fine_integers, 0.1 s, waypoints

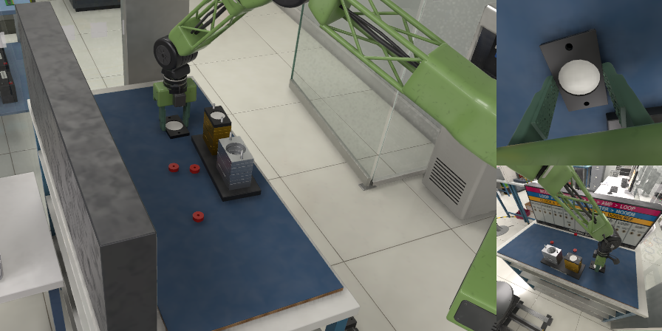R 1053 -81 19, 0 0 -100, -51 -86 0, 57. Base. Camera 181 993 973, 39 -68 -62, -83 -56 9
105349,-8061,1898,-30273,8328,-57,5747,0,0,0

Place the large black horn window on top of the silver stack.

105340,-8057,1920,-30279,8472,-90,4713,17,-8,4
